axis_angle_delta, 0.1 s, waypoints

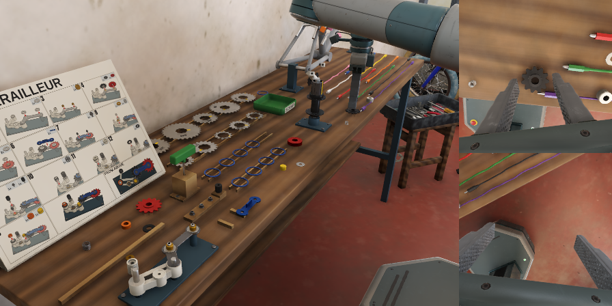R 326 -501 1009, 0 0 -100, -56 -83 0, 128. L 468 -158 816, 0 1 -100, 26 -96 -1, 54. Base. Camera 55 1179 1323, 50 -74 -46, -83 -56 0

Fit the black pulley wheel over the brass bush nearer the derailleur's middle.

right position: 0.0 0.0 0.0
left position: -0.1 0.2 0.0; rotation: -0.85 -0.47 -0.25 0.2
base: -0.1 0.0 0.0
